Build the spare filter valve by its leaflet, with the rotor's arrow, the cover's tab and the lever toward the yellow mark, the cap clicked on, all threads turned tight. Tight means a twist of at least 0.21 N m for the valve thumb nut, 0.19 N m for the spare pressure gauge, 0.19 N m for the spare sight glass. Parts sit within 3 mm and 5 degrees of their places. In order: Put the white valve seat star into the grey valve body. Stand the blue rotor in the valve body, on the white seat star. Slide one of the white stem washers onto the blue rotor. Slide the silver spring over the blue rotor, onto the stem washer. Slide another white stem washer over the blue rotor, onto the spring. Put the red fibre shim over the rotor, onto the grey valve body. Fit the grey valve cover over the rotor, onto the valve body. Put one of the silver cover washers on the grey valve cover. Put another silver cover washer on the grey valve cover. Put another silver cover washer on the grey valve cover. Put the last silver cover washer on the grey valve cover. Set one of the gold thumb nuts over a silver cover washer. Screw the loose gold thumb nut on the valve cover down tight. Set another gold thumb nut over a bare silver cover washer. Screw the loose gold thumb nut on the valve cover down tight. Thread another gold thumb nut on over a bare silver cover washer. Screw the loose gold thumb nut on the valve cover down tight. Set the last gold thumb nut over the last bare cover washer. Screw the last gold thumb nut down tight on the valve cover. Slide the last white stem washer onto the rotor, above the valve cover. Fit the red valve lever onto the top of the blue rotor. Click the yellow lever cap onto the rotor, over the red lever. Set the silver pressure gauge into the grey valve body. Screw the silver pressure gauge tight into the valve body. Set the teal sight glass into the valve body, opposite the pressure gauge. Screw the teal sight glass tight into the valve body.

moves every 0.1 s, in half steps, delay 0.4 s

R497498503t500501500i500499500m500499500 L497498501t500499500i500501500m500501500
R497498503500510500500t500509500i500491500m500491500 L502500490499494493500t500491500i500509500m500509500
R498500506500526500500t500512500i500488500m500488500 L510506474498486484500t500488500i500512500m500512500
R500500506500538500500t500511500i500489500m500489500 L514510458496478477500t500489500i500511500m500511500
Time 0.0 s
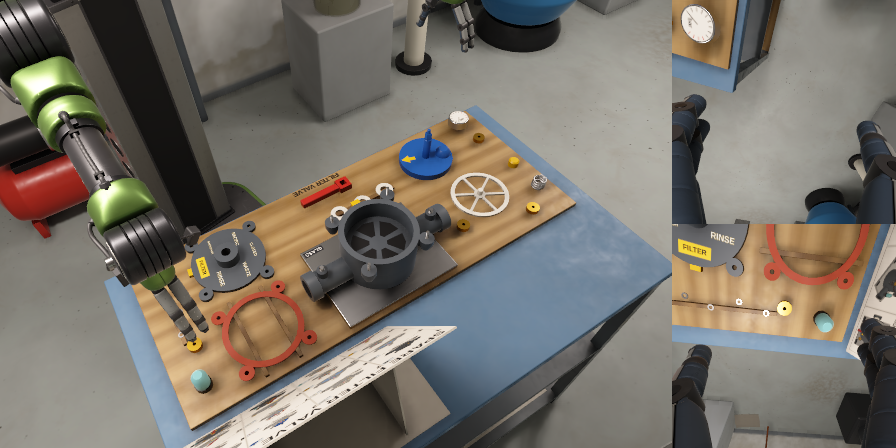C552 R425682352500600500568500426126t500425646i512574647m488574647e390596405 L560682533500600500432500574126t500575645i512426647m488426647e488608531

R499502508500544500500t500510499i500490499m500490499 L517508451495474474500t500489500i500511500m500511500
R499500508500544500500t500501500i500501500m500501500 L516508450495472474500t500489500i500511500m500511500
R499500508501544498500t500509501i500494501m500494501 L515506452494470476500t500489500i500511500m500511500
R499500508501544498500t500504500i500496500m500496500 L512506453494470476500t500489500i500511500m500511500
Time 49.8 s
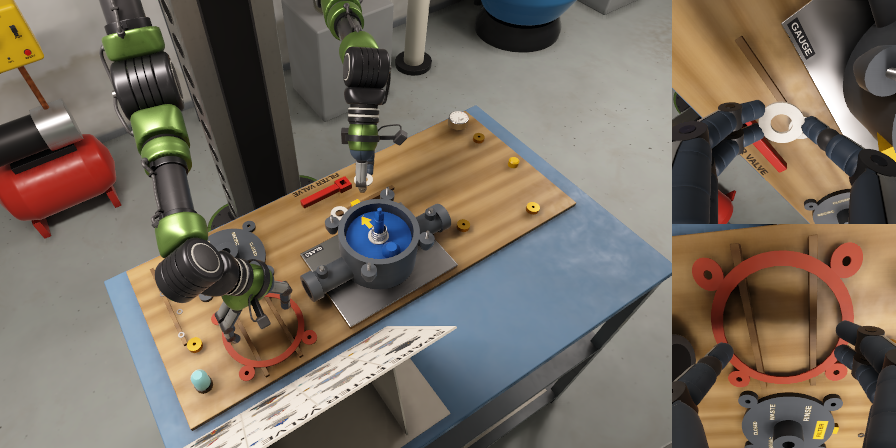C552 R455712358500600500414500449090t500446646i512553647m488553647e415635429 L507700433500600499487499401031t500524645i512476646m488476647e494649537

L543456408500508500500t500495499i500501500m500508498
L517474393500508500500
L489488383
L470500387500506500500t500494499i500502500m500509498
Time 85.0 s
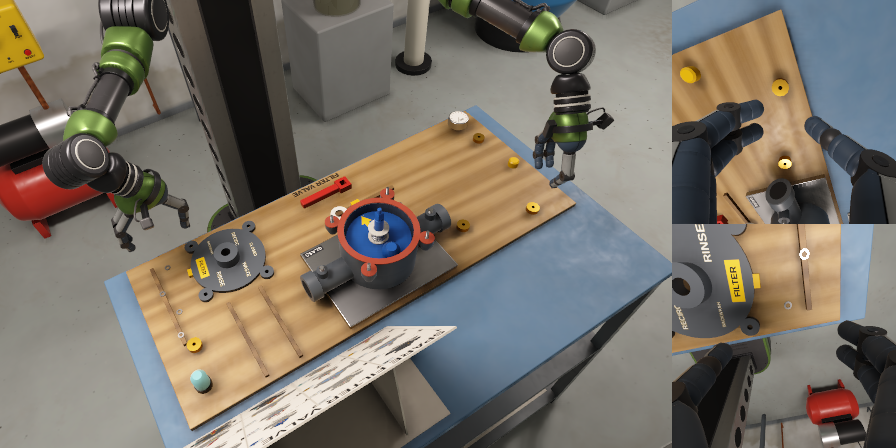C552 R406699399492600500412493453089t500447645i512552647m488553647e400628477 L599693424500600500511500401036t500527646i512474646m488475646e535612497

R576524504500456494500t500502500i500498500m500498500
R571526505502458494500t500512498i500490499m500490499
R563526504502462494500t500497500i500500501m500500501
R540518503501474496500t500497500i500501500
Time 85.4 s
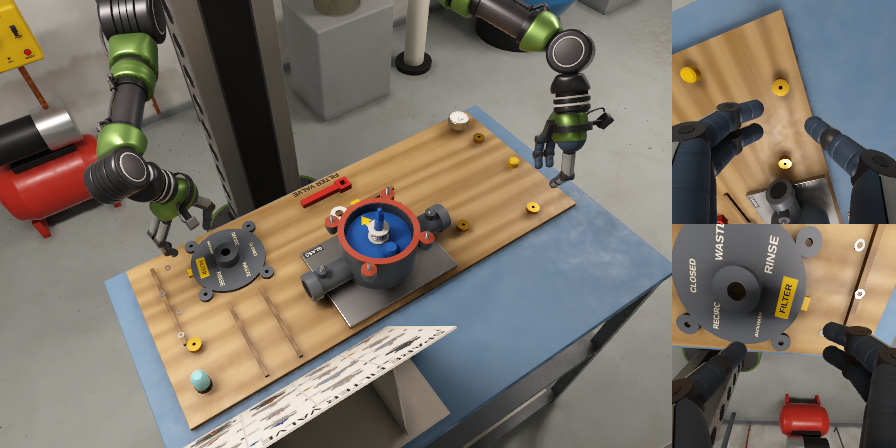C552 R420704400496600500428497431067t500458646i512542647m488543647e400628472 L599693424500600500511500401036t500527646i512474646m488475646e535612497

R518508503t500495501m500502500
hold
hold
R497498501
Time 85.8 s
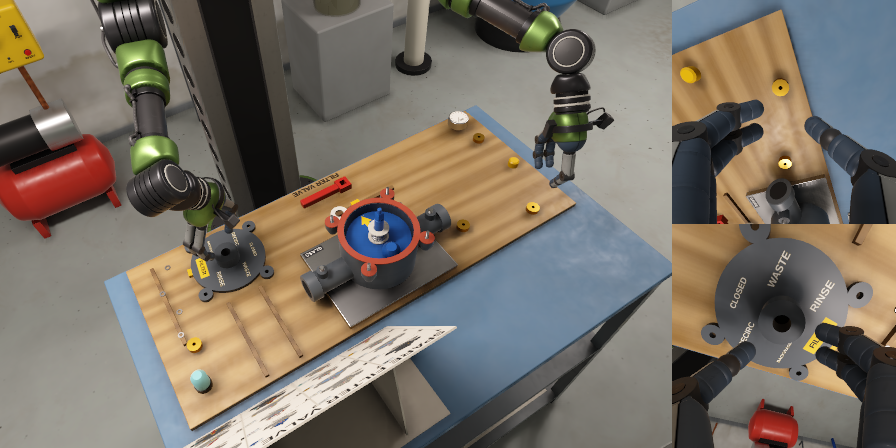C552 R433709400499600500448499415054t500465644i512536647m488536647e403627466 L599693424500600500511500401036t500527646i512474646m488475646e535612497

hold
hold
R497518497499500497500
R494538493
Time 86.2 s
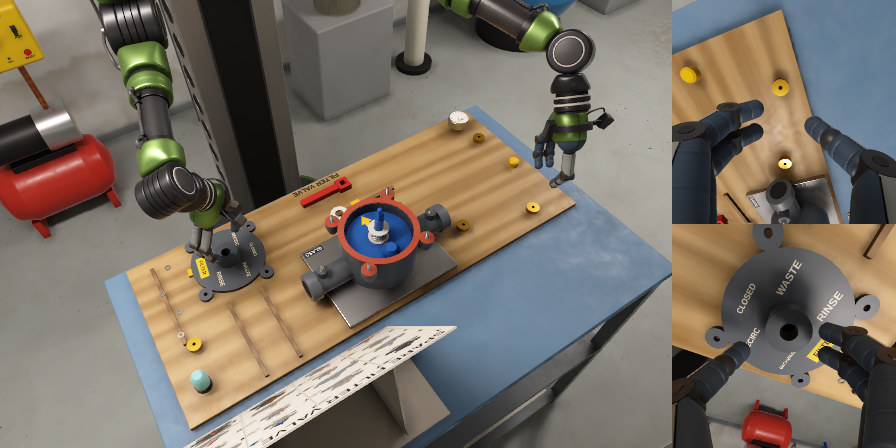C552 R434709401499600500451500413060t500461645i512538646m488537646e403627465 L599693424500600500511500401036t500527646i512474646m488475646e535612497

R494548493
R496544499t500504500i500496500m500496500
R498530499t500505500i500495500m500495500
Rt500505500
R499504502t500505500i500495500m500495500
